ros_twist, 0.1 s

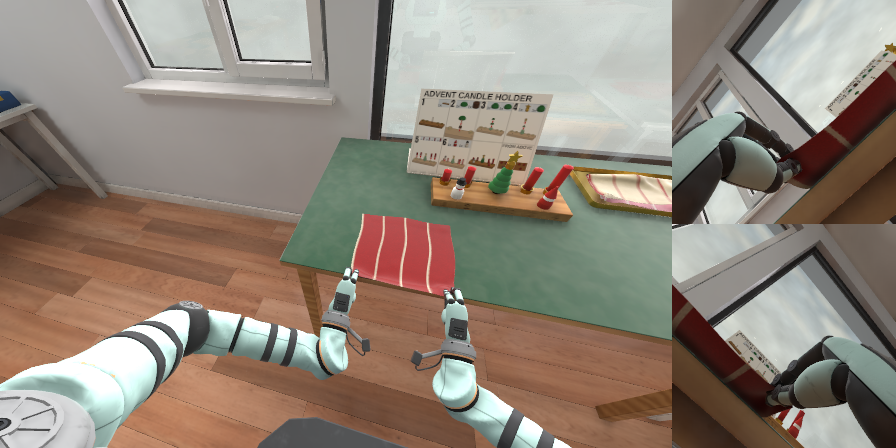R 503 -145 25, 91 0 -42, 42 0 91, 0, tips 13 35 106, 18 41 105, 4 43 106. L 502 91 24, 90 0 -43, -43 0 -90, 0, tips 17 -39 102, 19 -48 106, 4 -38 101. Base. Head 15 38. Camera 153 22 589, 66 21 -72, 26 -97 -4

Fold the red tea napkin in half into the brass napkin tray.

right_twist: {linear: {x: 0.009, y: 0.002, z: 0.027}, angular: {x: 0.03, y: 0.06, z: 0.04}}
right_gripper: {position: 0.000}
right_thumb: {thumb_x: 0.000, thumb_y: 0.000, thumb_z: 0.000}
right_index: {index_x: 0.000, index_y: 0.000, index_z: 0.000}
right_middle: {middle_x: 0.000, middle_y: 0.000, middle_z: 0.000}
left_twist: {linear: {x: 0.009, y: 0.001, z: 0.027}, angular: {x: -0.01, y: 0.05, z: 0.00}}
left_gripper: {position: 0.000}
left_thumb: {thumb_x: 0.000, thumb_y: 0.000, thumb_z: 0.000}
left_index: {index_x: 0.000, index_y: 0.000, index_z: 0.000}
left_middle: {middle_x: 0.000, middle_y: 0.000, middle_z: 0.000}
cmd_vel: {linear: {x: 0.000, y: 0.000}, angular: {z: 0.00}}
head: {pan: 0.00, tilt: 0.00}
